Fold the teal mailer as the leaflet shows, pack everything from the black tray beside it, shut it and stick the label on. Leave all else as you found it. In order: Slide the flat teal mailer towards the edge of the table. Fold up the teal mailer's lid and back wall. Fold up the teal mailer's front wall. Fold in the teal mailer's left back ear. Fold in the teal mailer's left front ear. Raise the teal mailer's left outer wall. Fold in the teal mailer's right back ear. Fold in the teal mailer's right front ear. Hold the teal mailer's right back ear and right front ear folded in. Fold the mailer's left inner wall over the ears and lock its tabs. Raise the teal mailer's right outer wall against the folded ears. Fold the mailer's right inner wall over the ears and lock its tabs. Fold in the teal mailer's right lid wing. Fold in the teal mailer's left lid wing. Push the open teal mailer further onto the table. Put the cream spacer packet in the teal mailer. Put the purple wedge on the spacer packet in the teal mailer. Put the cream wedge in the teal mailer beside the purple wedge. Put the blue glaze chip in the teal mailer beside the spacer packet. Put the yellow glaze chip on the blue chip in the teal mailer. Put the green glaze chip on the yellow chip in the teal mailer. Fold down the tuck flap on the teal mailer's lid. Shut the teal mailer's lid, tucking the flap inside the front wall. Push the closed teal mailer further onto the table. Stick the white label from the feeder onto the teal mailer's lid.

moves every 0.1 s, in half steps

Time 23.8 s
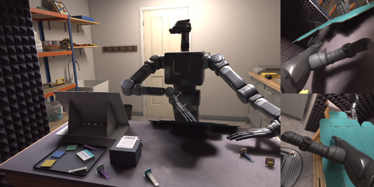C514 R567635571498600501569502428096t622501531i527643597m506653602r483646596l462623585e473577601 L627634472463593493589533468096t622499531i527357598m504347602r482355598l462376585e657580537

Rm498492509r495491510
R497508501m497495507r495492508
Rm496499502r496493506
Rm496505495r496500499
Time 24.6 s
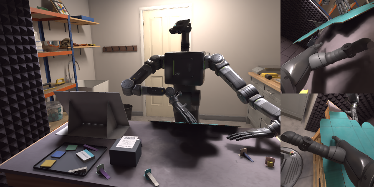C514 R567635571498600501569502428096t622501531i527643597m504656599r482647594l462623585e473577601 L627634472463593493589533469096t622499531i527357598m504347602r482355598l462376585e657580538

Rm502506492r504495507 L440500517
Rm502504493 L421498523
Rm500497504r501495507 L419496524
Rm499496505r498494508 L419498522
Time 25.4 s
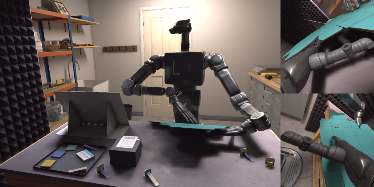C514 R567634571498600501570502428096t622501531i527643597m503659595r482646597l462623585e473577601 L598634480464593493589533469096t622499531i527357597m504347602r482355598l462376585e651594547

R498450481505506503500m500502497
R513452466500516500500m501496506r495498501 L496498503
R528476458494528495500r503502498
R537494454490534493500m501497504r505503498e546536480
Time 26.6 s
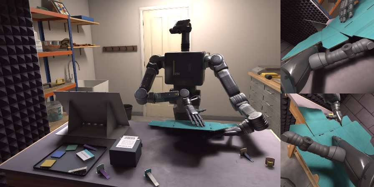C514 R583636552504599484522483404096t622501531i527644596m504658596r482648594l462623585e497594596 L597634481463593493589533468096t621500532i527357597m504347602r482355598l462376585e650595547

R495548513m501492509r501496505e504512511
R494538513508500502500m501486516r502492510e498506508 Lm501500501
Ri499496505m502485517r502489513e500502504 Lt500498496m501502504
R495520511i498493508m501485516r502487514 Lt499499497i501495493m501500501
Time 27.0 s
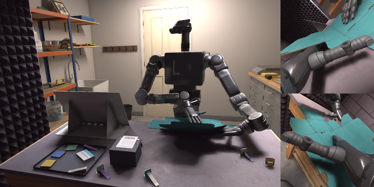C514 R583639552504598481521481404096t622501531i527645595m505657598r483646596l462623585e497596598 L596634481463593493589533468096t622497528i527357597m505348604r482355598l462376585e650595547

Ri498491510m501485516r501486514 Lt499501502
Ri498491509m500484516r501487512 Lt500502504i500495493m500499498
Ri497491509r501488511 Li500495492
Rm500484515r501490509
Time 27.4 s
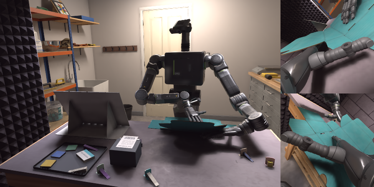C514 R583638552504598480521479404096t622501531i527642598m504654601r482643599l462623585e497596598 L597634481463593493589533469096t622498532i527353593m505347602r482355598l462376585e650595547

Ri497494506m500484515r501492508 Li500495492
Ri498496504m501484515r501493507 Li500495492
Ri498497503r501495505 L501488516i501495492
Ri499498501r502496504 L506480537
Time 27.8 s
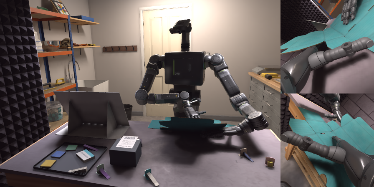C514 R583638552504598480521479405096t622501531i526642598m504654601r482644599l462623585e497596598 L597634481463593493589533469096t622498532i527349587m505347602r482355598l462376585e650595548

Ri499499501m502484515r502498503 L510474556500502500500i502499499
Ri499500500r502498502 L514474565i502504505
Ri499499502m502484515r502498502 L516476566i503508511
Ri499498503r501497503 L517482564i503513516
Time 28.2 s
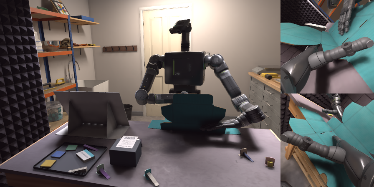C514 R583639552504598480521480404096t622501531i527644596m505655600r483645597l462623585e497596598 L599629494463593493589533469096t622498532i527354593m505347602r482355598l462376585e658600557

Ri499497504m501484515 L517488564i503513514
Ri499496505r500496504 L517492564i502513513
Rm500484515r499495505 L517498560498500495500i502506506
Ri499495505r499495506 L515504555496498487500i501496497
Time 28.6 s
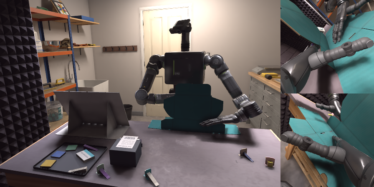C514 R583639552504598480521480404096t622501531i527644597m505655599r482645597l462623585e497596598 L603628505465594492590531469096t622498532i526366607m505347602r482355598l462376585e665603567

Ri499495506m499485515r498495507 L514512547494498486500i501487487
Ri500495505m499486514r499494507 L513520545496500487500i502489488
Ri501495504m500487513 L511524541496502489500i505492490
Ri502500499r501495505 L509524536496502489500i509495493
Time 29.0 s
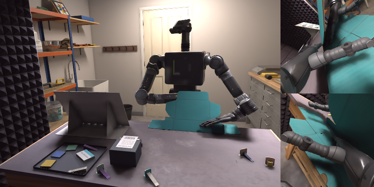C514 R583639552504598480521480404096t622501531i526643597m504655600r481645598l462623585e497596598 L606631513473596489593523470096t622498532i521356596m505347602r482355598l462376585e671604575

Ri502499500m501487513r501496503 L505520525i513496493
Ri502499501m502488513r502498502 Li515496493
Ri502498502r502497503 L493494487498506499500i515496493
Ri501498503 L483472458499506502500i515496493
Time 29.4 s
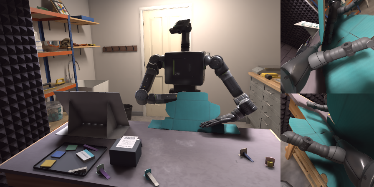C514 R583639553504598480521479404096t622501531i528644595m505656599r483646596l462623585e497596599 L606632513474596490593522471096t622498532i527351589m505347602r482355598l462376585e671604577

Ri500495506m501485515r501496505 L476464432499506502500i515497493
Ri498495507m500484516r500495506 L476472419499504502500i510500497
Ri497495507m499484516r499494507 L480488429i503502503
Rm498484515r498494506 L486498453i494503505
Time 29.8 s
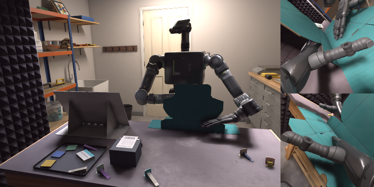C514 R583638553504598480521479404096t622501531i527643598m504655601r482644598l462623585e497596598 L602627500473596491592524470096t622498532i537351589m505347602r482355598l462376585e665601563

Ri497495506m498485515 L491502473i485503506
Ri498501498 L493504479i485506508
Ri500505493m500485514r500497503 L513502475498496499500i485510510
Ri501505493m501487513r502498502 L539502471499490497500i497505506
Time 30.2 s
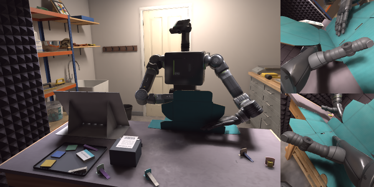C514 R584639553504598480521479405096t622501531i525644596m503655601r481644598l462623585e497596598 L602628496473596490593523470096t622498532i520358598m505347602r482355598l462376585e663600560

Ri502503494m502488512r503498502 L570498472499484497500i505500500
Ri501498502m502487513r503498503 L586494481499480497500i508497497
Ri501497504m502487513r503498503 L597490486500480496500i506498497
Ri500497505m502486514r502497504 L598488487498478495500
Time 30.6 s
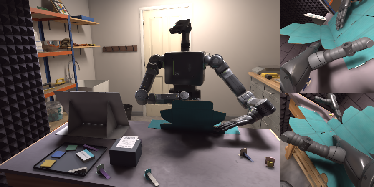C514 R583639553504598480521480404096t622501531i527645594m505656599r483646596l462623585e497596598 L621627491477596486596521483096t622498532i526357597m505347602r482355598l462376585e670597562

Rm501484516r501495506 L598490489500478496500
Ri500497504m500484516r500494506 L591490492500478496500
Ri500496505m499484516r499493507 L576488518501474494500e540498549
Ri499495505r499494506 L553488551503470495500
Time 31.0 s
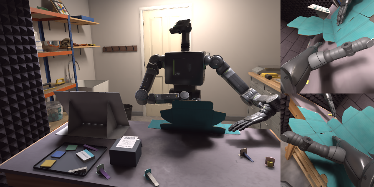C514 R583639553504598480520479404096t622501531i527644596m505655600r483645597l462623585e497596598 L637625491481597483598519497096t622498532i527357597m505347602r482355598l462376585e679594569

R494508504i499495505m499484515r499493506 L535486582504466497500
R496490500m499484515r499494506 L526484591504464497500
R486474502i500497503r499496504 L511488593503468499500
R472466506513494502500i501500500r500500501 L494494587501474498500
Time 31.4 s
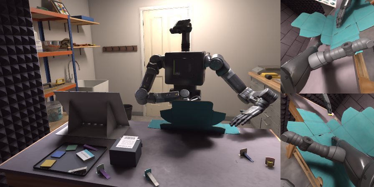C514 R583636552503598483521482404096t622501531i526640601m504648607r482639603l462623585e497595597 L643623507487597481597517520096t622498532i527357597m505347602r482355598l462376585e685598591

R444466517511486501500i501503497m500494506r501504496e437460500 L465502579501484498500
R418470526508478502500i501503496m500505495r501505495e404446517 L437510567501492498500
R401472533506474501500i500503497m500512488e388436535 L442510545
R396472533505472503500e386428552
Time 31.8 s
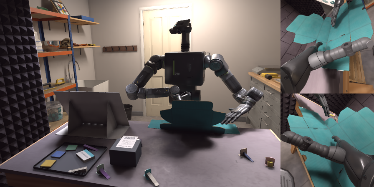C514 R567629558504599488535487407096t622501531i527643597m504650605r482645598l462623585e480586600 L634624521489597480595516527096t622498532i527357597m505347602r482355598l462376585e682601604

R398472534505472503500e391420561 L492500503
R401472533505474503500e400416570
R400474535504474500500e408410581
R400474535504474500500e418402586
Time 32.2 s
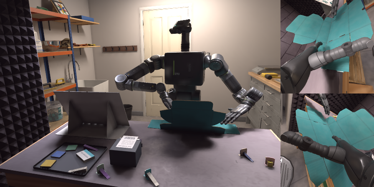C514 R547624565505599491552490415096t622501531i527644597m504653602r482645598l462623585e460570614 L634624521489597480595516527096t622498532i527357597m505347602r482355598l462376585e682602605

R425480525504480500500e446426567
R463488511e478464531
Re495492506
hold
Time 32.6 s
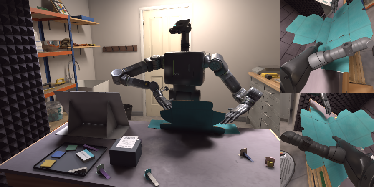C514 R540622567505600493557491419096t622501531i527644597m504653602r482645598l462623585e453560623 L633624521489597480595516527096t622498532i527357597m505347602r482355598l462376585e682601605

hold
hold
hold
R498500499
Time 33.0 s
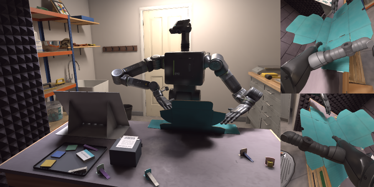C514 R540622567505600493557491418096t622501531i527644597m504653602r482645598l462623585e453560623 L634624521489597480595516527096t622498532i527357597m505347602r482355598l462376585e682601605

L498500499
R498500499
R498500499
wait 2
Rt500499501i500499501
Rt495492522i499493508m501497504r500496504
Rt477484552i499484516m501484513r501472518l502489510
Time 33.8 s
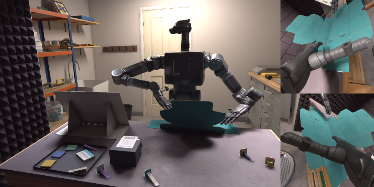C514 R540622567505600493557492418096t621499536i527642599m504652603r482644598l462623585e453560623 L634624521489597480595516527096t622498532i527357597m505347602r482355598l462376585e682601605

Rt450482571i498475521m502470520r504421515l509453519
Rt422491566i498474518m502465518r507403477l516422497
Rt417503542i498479512m501470510r506429451l514431465
Ri499486507m501482504r504472458l516466457
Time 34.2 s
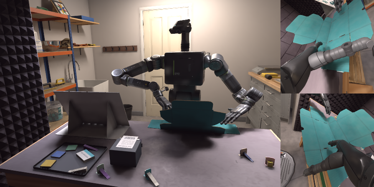C514 R540622567505600493557491418096t545482618i524613621m506615624r489544587l473544586e453560623 L634624521489597480595516527096t622498532i527357597m505347602r482355598l462376585e682601605

Rl506495475
Rt490502500i500497501m500497500r500500497
Rt496500500r500500495l501500498
hold
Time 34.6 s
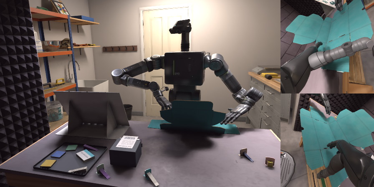C514 R540622567505600493557492418096t517488623i524606624m506606625r490540570l479539561e453560623 L634624521489597480595516527096t622498532i527357597m505347602r482355598l462376585e682601605

Rr500500498 B497501502
Rr500500499 B487503507
B473505514
B461507520
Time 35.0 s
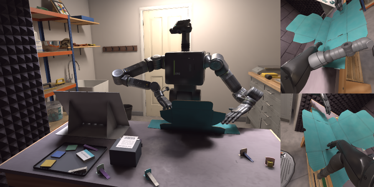C514 R544623569506600494559492420096t515487623i524606624m506606625r490540567l479539560e457560625 L638625525490598481594515529096t622498532i527357597m505347602r482355598l462376585e686601611

B452509525
B448510528
B448510528
B452510526
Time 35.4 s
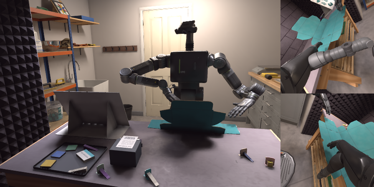C514 R562622587506600494565491425096t515487623i524606624m506606625r490540567l479539560e469560633 L659624551491597479592516536096t622498532i527357597m505347602r482355598l462376585e699601638

B461508521
B473505515
B486503507
hold
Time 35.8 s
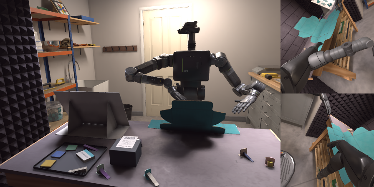C514 R571622597506600494569491428096t515487623i524606624m506606625r490540567l479539560e476560638 L670624565492597479590517541096t622498532i527357597m505347602r482355598l462376585e705602654

hold
hold
hold
hold
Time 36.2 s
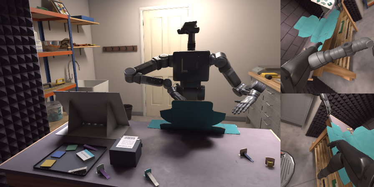C514 R570622595506600494569492428096t515487623i524606624m506606625r490540567l479539560e476560638 L669625563492597479590516541096t622498532i527357597m505347602r482355598l462376585e705601654

hold
hold
hold
hold
